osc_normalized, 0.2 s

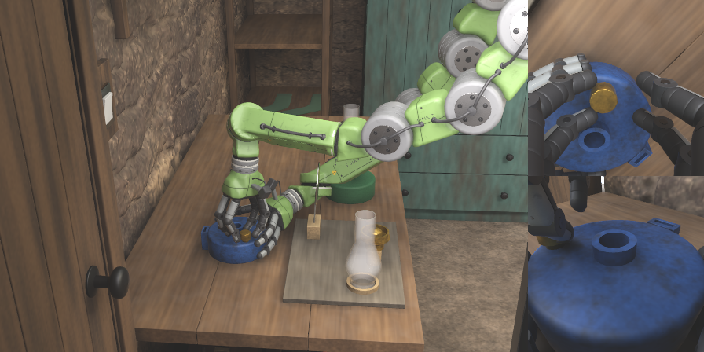R 634 17 30, 67 71 -21, 73 -68 0, 126, tips 19 -76 145, 18 74 146, -18 73 147, -18 -74 146. L 618 78 79, 7 10 -99, 74 66 12, 31, tips 19 24 147, 18 -24 147, -18 -24 147, -18 24 147. Base. Camera 381 1345 825, 13 -89 -43, -99 -13 -3

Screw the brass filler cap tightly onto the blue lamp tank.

[0.000, 0.000, 0.000, 0.000, 0.000, 0.000, -0.89, 0.000, 0.000, 0.000, 0.000, 0.000, 0.000, 0.000, 0.000, 0.000, 0.000, 0.000, 0.000, 0.002, 0.011, 0.005, -0.035, -0.084, 0.659, 0.50, 0.000, 0.000, 0.000, 0.000, 0.000, 0.000, 0.000, 0.000, 0.000, 0.000, 0.000, 0.000, 0.000, 0.000, 0.000]
